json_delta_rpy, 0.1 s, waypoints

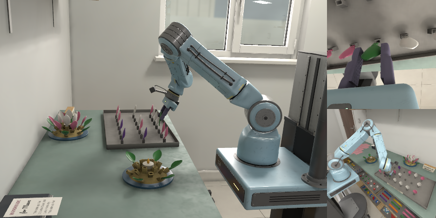R 372 -366 87, 47 3 -88, 6 -100 1, 30. Base. Camera 581 1034 508, -15 -95 -27, -99 14 4

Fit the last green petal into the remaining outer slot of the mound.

{"arm": {"position": {"x": 1.3, "y": 2.7, "z": 9.0}, "grip": 0.29}, "base": {"forward": 0.0, "left": -0.6, "turn_left": 0.0}}
